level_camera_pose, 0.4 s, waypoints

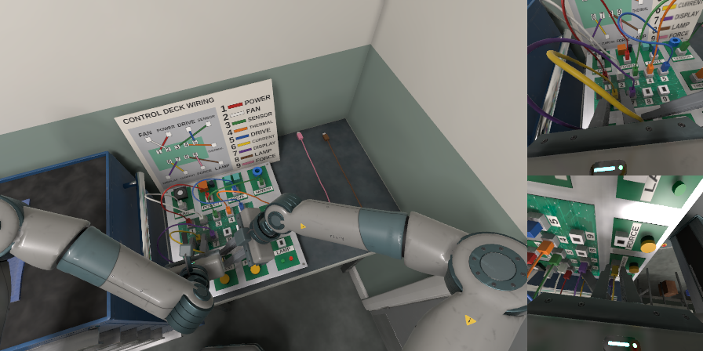R -140 738 166, -62 77 -18, 28 0 -96, 22. L -219 738 213, -20 70 69, 96 0 28, 22. Base. Camera 805, -4 87 49, 100 5 0
R465685291438577482528500404022 L445685303480570569596500528022 B500500500

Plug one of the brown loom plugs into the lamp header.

R486664292457587477546500411013 L450671287480570569596500528022
